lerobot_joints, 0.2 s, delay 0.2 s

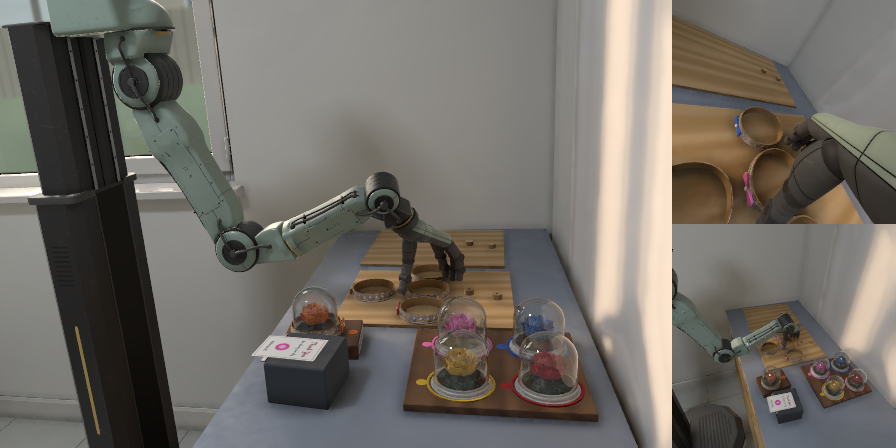R joints 0 19 97 25 -87 -39, 646 99 45, 0 0 -100, 72 69 0, 115, tips 19 -11 148, 27 123 149, 5 124 150, -16 124 145. Torso joints 640. Base. Camera 750 -1186 550, -22 94 -27, 97 21 -8
{"j1.pos": 0.0, "j2.pos": 18.8, "j3.pos": 96.8, "j4.pos": 24.7, "j5.pos": -87.4, "j6.pos": -38.7, "grip.pos": 100, "thumb_x.pos": 19.4, "thumb_y.pos": -11.5, "thumb_z.pos": 147.6, "index_x.pos": 27.0, "index_y.pos": 123.3, "index_z.pos": 149.3, "middle_x.pos": 5.5, "middle_y.pos": 123.8, "middle_z.pos": 149.9, "ring_x.pos": -16.2, "ring_y.pos": 124.1, "ring_z.pos": 145.1, "t1.pos": 640.1, "forward.pos": 0.0, "left.pos": 0.0, "turn_left.pos": 0.0}

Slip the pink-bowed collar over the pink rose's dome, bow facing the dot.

{"j1.pos": 0.0, "j2.pos": 18.1, "j3.pos": 95.2, "j4.pos": 24.7, "j5.pos": -85.2, "j6.pos": -39.7, "grip.pos": 100, "thumb_x.pos": 19.4, "thumb_y.pos": -11.5, "thumb_z.pos": 147.6, "index_x.pos": 26.9, "index_y.pos": 123.3, "index_z.pos": 149.3, "middle_x.pos": 5.5, "middle_y.pos": 123.8, "middle_z.pos": 149.9, "ring_x.pos": -16.1, "ring_y.pos": 123.5, "ring_z.pos": 145.2, "t1.pos": 640.2, "forward.pos": -0.1, "left.pos": 0.0, "turn_left.pos": 0.0}
